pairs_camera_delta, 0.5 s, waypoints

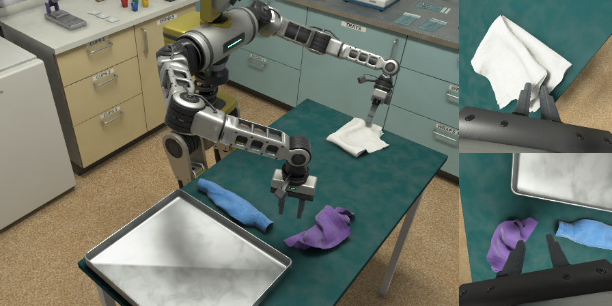R 166 158 1233, 0 78 62, -95 -19 23, 39. L 533 -127 1733, -32 91 26, 31 -16 94, 17. Base. Camera 1003, 1 -79 -62

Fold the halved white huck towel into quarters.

R: position x=+0 y=+0 z=+0 | L: position x=+4 y=-13 z=-7 rotation rx=+2.1 ry=-2.3 rz=-1.8 grip=+13 | base forward=+0 left=+0 turn_left=+0.0
